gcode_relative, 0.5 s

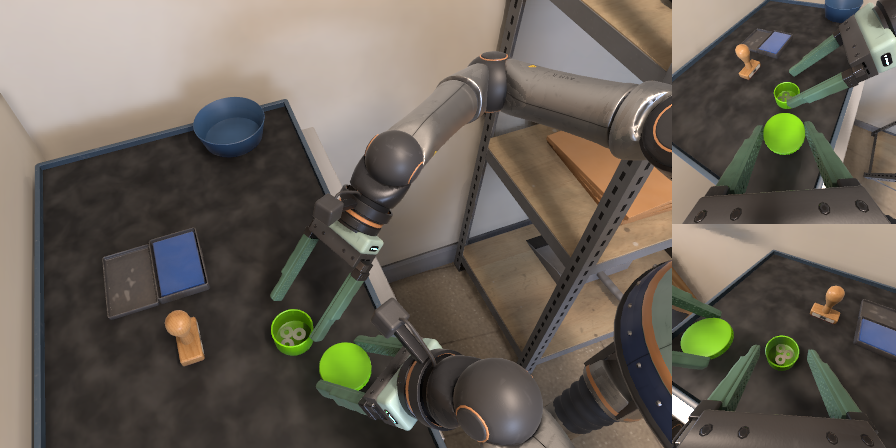R 531 -275 50, 68 29 -68, 39 -92 -1, 70. L 502 -175 72, 37 -60 -71, -85 -52 0, 59. Camera 568 70 665, -16 -59 -79, -94 33 -5

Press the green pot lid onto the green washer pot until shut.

T1 G91 G1 X-7.5 Y-3.5 Z-2.4 A5.3 B-14.1 C3.0 S69.5
T2 G91 G1 X0.0 Y0.0 Z0.0 A0.0 B0.0 C0.0 S49.5
